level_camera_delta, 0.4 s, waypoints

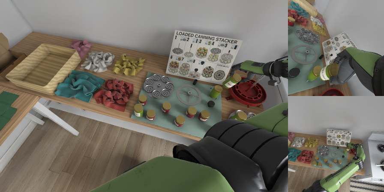R 511 554 482, -1 98 18, -60 -15 78, 42, tips 15 16 124, 24 74 125, 7 74 125, -10 42 56. Base. Head -25 57. Camera 764, 0 84 54, 100 0 0

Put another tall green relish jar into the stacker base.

R577476446492492489485t502519496i499491498m500491497r500501500 B500500500
